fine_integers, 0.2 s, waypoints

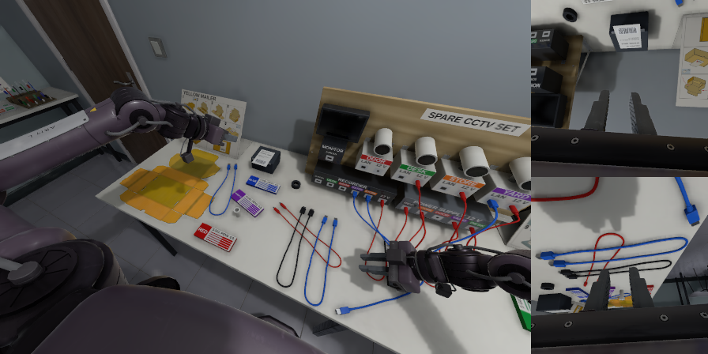R 412 -159 106, 4 66 -75, -100 5 -1, 24. L 553 353 313, 76 -21 -62, 26 97 0, 25. Base. Head 24 46. Camera 128 33 659, 63 28 -72, 41 -91 0
41168,-15912,10580,-17543,18390,6519,2359,55342,35279,31336,2927,22208,-1446,2495,0,0,0,4173,8044

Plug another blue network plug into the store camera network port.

38156,-15992,9931,-19128,17138,7123,2359,55345,35276,31336,2923,22210,-1452,2495,19,9,5,4170,8044
